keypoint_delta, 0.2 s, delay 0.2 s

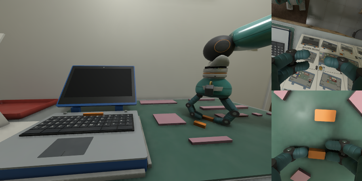R 250 159 292, 0 100 -1, -75 0 67, 31, tips 0 -25 129, 12 23 131, -12 23 130. L -400 -85 84, -1 100 0, -97 -1 -25, 24, tips 0 22 129, 12 -20 131, -12 -20 130. Base. Camera 165, 0 18 98, 100 0 0

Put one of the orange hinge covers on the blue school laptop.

R500500500495500505505500496t500501500i500492500m500497500 L500500500504500501496500499t500501500i500500500m500500500
